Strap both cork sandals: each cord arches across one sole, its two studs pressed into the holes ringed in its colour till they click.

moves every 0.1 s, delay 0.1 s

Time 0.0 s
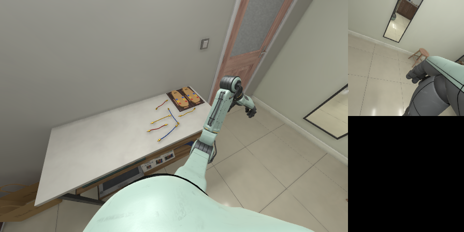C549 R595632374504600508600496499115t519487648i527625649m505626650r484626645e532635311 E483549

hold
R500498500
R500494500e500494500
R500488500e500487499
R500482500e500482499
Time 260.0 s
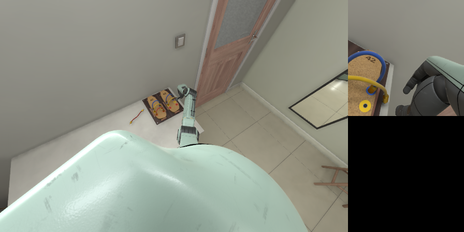C560 R514710428496598521471479593016t519532649i520580650m508553589r486548579e516646304 E543560

hold
hold
R492508499
R484515498500499499500
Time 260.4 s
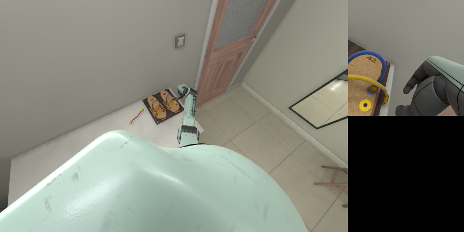C560 R513710428496598521470478593016t519532649i520581650m508553589r486548579e517646305 E543560

R483516498
R487514500
R492511501
R496508500
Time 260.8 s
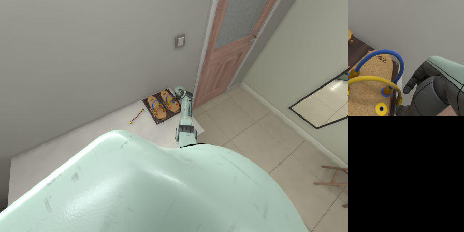C560 R507717427497598521469479593016t519532649i520580650m508553589r486548579e514645306 E543560

hold
hold
R500500500
Rt500504500i500497500
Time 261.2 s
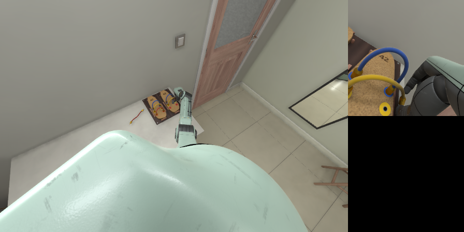C560 R506719427497598521469479593016t519532649i520580650m508553589r486548579e514645306 E543560

Rt500505500i500496500
Rt500505500i500495500
Rt500504500i500495500
Rt500504500i500495500
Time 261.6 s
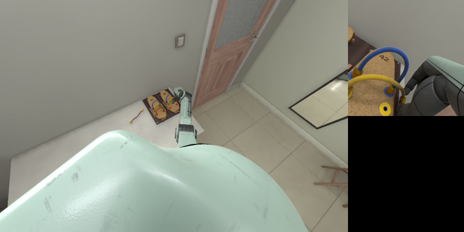C560 R506719427497598521469479593008t519537649i521576650m508553589r486548579e514645307 E543560

Rt500504500i500495500
Rt500504500i501495500
Rt500504500i501495500
Rt501504499i501495499
